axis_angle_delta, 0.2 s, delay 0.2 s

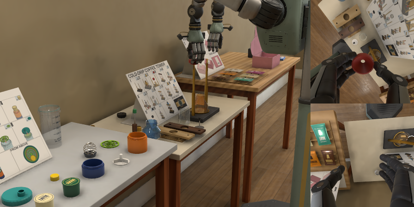R 516 -374 330, 0 0 -100, 0 100 0, 86, tips 0 -53 145, 23 51 147, 0 51 147, -23 51 147. L 462 54 336, 0 2 -100, 79 -62 -2, 48, tips 0 35 144, 23 -23 146, 0 -31 147, -23 -22 146. Base. Camera -408 1949 732, 48 -83 -29, -87 -50 -1

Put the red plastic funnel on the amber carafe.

right position: 0.0 0.0 0.0; gripper: 8.7; thumb: 0.0 0.0 0.0; index: 0.0 0.0 0.0; middle: 0.0 0.0 0.0; ring: 0.0 0.0 0.0
left position: 1.9 -10.6 1.8; rotation: -0.99 -0.04 -0.09 0.3; gripper: 3.3; thumb: 0.0 -1.1 -0.2; index: 0.0 0.3 -0.1; middle: 0.0 1.2 -0.2; ring: 0.0 0.4 -0.1
